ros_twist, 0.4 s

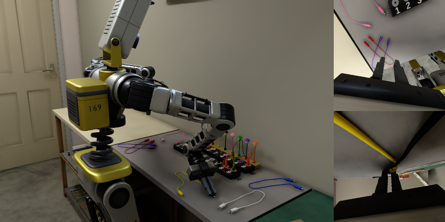R 309 -282 15, -14 -81 -57, 99 -16 0, 11. L 339 258 215, 0 0 -100, -56 -83 1, 25. Base. Camera -415 -1078 643, 53 81 -27, 84 -55 -1

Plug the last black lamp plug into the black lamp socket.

right_twist: {linear: {x: 0.015, y: 0.014, z: 0.052}, angular: {x: 0.07, y: -0.01, z: -0.04}}
right_gripper: {position: 0.000}
left_twist: {linear: {x: 0.006, y: 0.027, z: -0.014}, angular: {x: 0.06, y: 0.06, z: -0.27}}
left_gripper: {position: 0.025}
cmd_vel: {linear: {x: 0.000, y: 0.000}, angular: {z: 0.000}}
